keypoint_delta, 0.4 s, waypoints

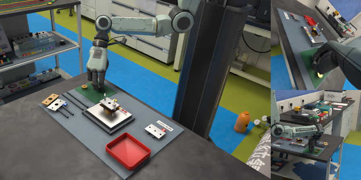R -108 613 937, 0 100 0, -14 0 -99, 12, tips 19 41 149, 31 73 150, 8 72 150, -14 51 68. Base. Camera 641, 4 56 83, 100 -8 0

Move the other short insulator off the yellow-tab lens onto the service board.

R507445481501500508498500490t500495500i500503500m500503500r500498510 B500500500
